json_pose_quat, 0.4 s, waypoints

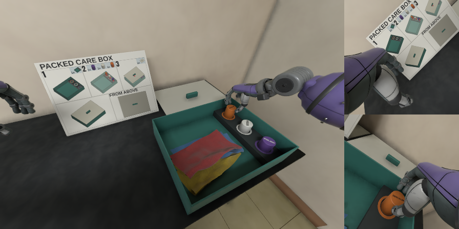R 629 -269 97, 14 6 -99, 90 40 15, 39, tips 16 17 125, 24 72 126, 6 72 125, -10 43 56. L 419 398 218, 0 0 -100, -99 -15 0, 60, tips 15 -9 124, 21 -84 126, 4 -84 126, -12 -85 121. Base. Head 0 42. Camera 191 0 441, 74 0 -67, 0 -100 0
{"right": {"position": [0.629, -0.269, 0.097], "rotation": [0.040, 0.544, 0.835, 0.063], "gripper": 0.039, "thumb": [0.016, 0.017, 0.125], "index": [0.024, 0.072, 0.126], "middle": [0.006, 0.072, 0.125], "ring": [-0.010, 0.043, 0.056]}, "left": {"position": [0.419, 0.398, 0.218], "rotation": [0.001, -0.759, 0.651, 0.000], "gripper": 0.060, "thumb": [0.015, -0.009, 0.124], "index": [0.021, -0.084, 0.126], "middle": [0.004, -0.084, 0.126], "ring": [-0.012, -0.085, 0.121]}, "base": [0.000, 0.000, 0.000], "head": [0.001, 0.739]}

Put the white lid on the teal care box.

{"right": {"position": [0.631, -0.277, 0.138], "rotation": [0.075, 0.470, 0.878, 0.055], "gripper": 0.065, "thumb": [0.015, 0.004, 0.125], "index": [0.024, 0.088, 0.126], "middle": [0.006, 0.088, 0.126], "ring": [-0.010, 0.040, 0.062]}, "left": {"position": [0.419, 0.398, 0.219], "thumb": [0.015, -0.008, 0.124], "middle": [0.004, -0.085, 0.125]}, "base": [0.000, 0.000, 0.001], "head": [0.001, 0.737]}
